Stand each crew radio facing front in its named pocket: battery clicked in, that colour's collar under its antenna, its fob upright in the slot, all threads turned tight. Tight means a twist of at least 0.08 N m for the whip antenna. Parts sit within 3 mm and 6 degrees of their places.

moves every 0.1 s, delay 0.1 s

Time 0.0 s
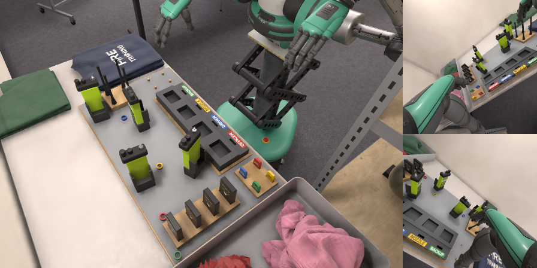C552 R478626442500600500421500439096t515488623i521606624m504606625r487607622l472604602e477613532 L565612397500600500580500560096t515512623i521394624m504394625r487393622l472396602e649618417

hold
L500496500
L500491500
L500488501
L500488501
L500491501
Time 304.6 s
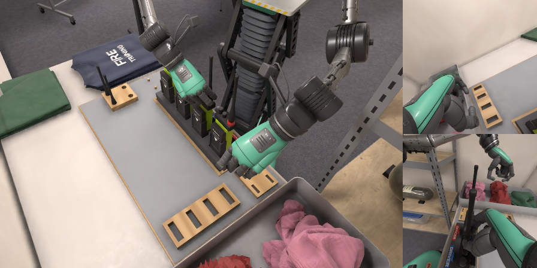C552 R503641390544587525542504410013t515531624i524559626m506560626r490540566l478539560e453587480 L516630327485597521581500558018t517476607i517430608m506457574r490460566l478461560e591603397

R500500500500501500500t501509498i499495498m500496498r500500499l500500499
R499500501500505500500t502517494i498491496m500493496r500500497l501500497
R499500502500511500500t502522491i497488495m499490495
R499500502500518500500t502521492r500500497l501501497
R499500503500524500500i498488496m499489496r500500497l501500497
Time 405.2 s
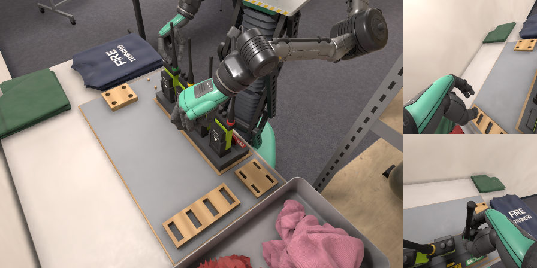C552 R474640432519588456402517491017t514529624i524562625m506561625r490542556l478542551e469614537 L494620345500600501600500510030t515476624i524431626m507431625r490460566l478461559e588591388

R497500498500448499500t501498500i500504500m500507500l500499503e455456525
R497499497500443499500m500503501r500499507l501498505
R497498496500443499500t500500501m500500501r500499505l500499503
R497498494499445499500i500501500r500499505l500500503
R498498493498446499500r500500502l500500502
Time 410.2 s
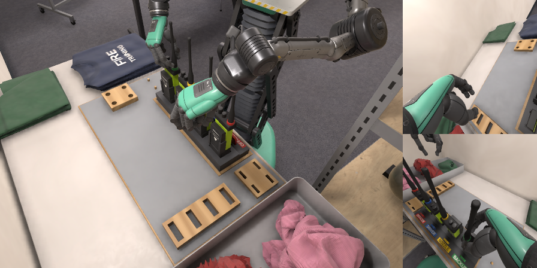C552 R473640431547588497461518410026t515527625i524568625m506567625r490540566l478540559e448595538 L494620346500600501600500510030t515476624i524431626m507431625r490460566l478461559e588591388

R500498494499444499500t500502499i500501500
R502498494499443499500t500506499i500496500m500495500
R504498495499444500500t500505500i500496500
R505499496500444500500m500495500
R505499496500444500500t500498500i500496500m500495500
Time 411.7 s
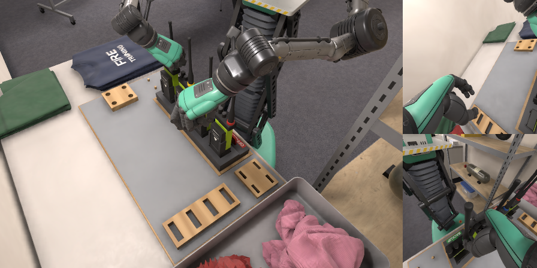C552 R474639429506587548589517457012t514531624i524558625m507558626r490540563l479540558e449596499 L494621345500600501600500510030t515476624i524431626m507431625r490460566l478461559e588591388

R494501505500557500500t504514496i499493498m499490495r500500497l500500498e491504564
R495501506500559500500t504516495m500489495r500500497l500500498
R497501507500559500500t504517494i498492497r500500497l500500498
R498501507500559500500l500501498
R501501507500558500500m498488494r500501497l500501498e513500552
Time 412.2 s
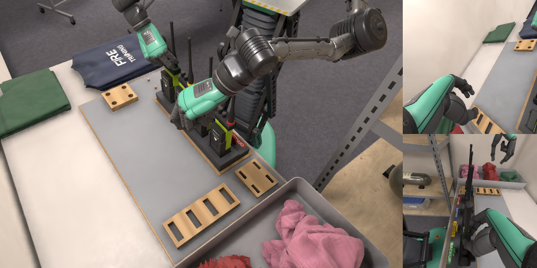C552 R473640430544588520511517402011t514532624i524558625m507557626r490540559l479540554e446595531 L494620346500600501600500510030t515476624i524431626m507431625r490460566l478461559e588591388

R503501507500558500500e527517540
R503501506500559500500l500501498e535527528
R503502505501559500500i499493498r499501499e540534513
R504501504500559500500e545540496
R505501503500559500500t504516495m500490495e550544481
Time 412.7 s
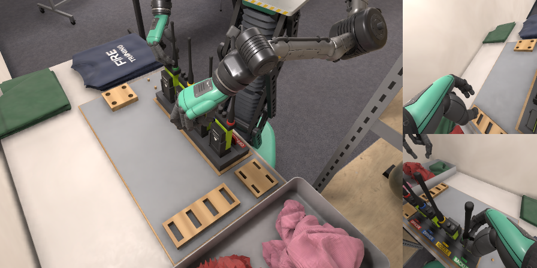C552 R473640432539588473422517440010t514532623i523558625m505556625r490541556l478541551e463608543 L494620346500600501600500510030t515476624i524431626m507431625r490460566l478461559e588591388

R505500502500555500500t502508498i499496499m500495498e550541469
R505500501500548500500t499500500i499500500m500501500r501500500e545532463
R504500499500533500500t500499500i500501500
R502500499500516500500t501498500i500502499m500502500
R499500499501495500500t501498500i500502499m500503500
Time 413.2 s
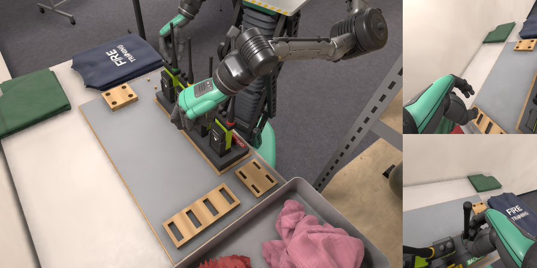C552 R474640432508587452402517513013t513530624i524559625m505557625r491542556l478541551e481622531 L494620345500600501600500510030t515476624i524431626m507431625r490460566l478461559e588591388

R497500500501475500500t501497500i500503500m500504500
R495500500500459500500t501495500i500506500m500509500r500498503l500499501e461473532
R495500499500448499500t501497500m501509500r499499506l500498505e451462534
R496499497500443499500t501500500i500504500m501506500l500499504e448456524
R497499496500442499500t500501501i500502501m501501501r500500503l500499503
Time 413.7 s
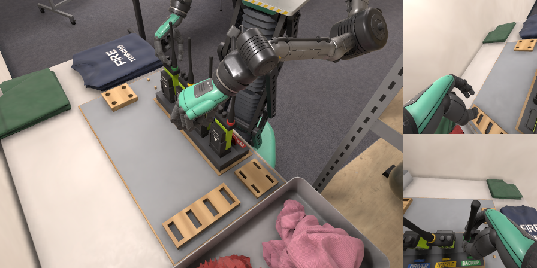C552 R473640432534588467412517456026t515525624i523565625m506568625r490540561l478540554e462608543 L494620346500600501600500510030t515476624i524431626m507431625r490460566l478461559e588591388

R498499495499442499500r500500502l500500502
R498498494499442499500m500499500r500500502
R498497494499442499500r500500502l501500502
R500497494499442499500t500501500i500499500m500498500r500500503l501499503
R502498494499441499500t500506500i500494500m500495500
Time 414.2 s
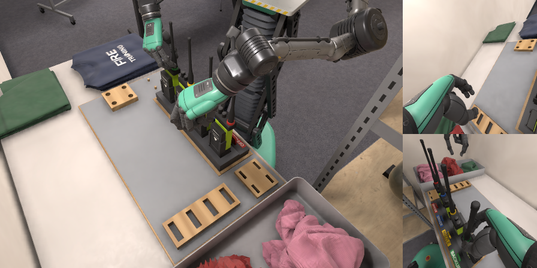C552 R473640431546588513493518402026t515526625i523567626m506567625r490540564l478539558e448598530 L494620345500600501600500510030t515476624i524431626m507431625r490460566l478461559e588591388

R504499494499441499500m500495500
R505499495500441499500t500506500i500494500m500494500
R505499496500442500500t500503500i500494500m500495500
R505498497500446500500t500500499i500494500m500494500
R504499498500453500500t500503499i500497499m500499499
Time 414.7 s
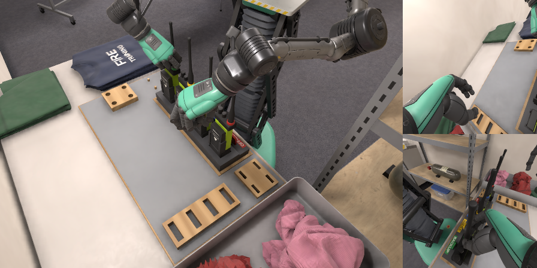C552 R474640430514587546581517444014t515531625i524559626m506560626r490540566l479539560e450597499 L494620345500600501600500510030t515476624i524431626m507431625r490460566l478461559e588591388

R503499500500467501500t501512497i499496498m500497498r500500499l500501499e505490470
Rt502520494i498493497m500495497r500500497l501500497
Rt501517495m499494497l501500497
Ri499492497m499492497r500500497l501500497
R499500500500510500500t502515495i499491497r500500497l501500497e494497509
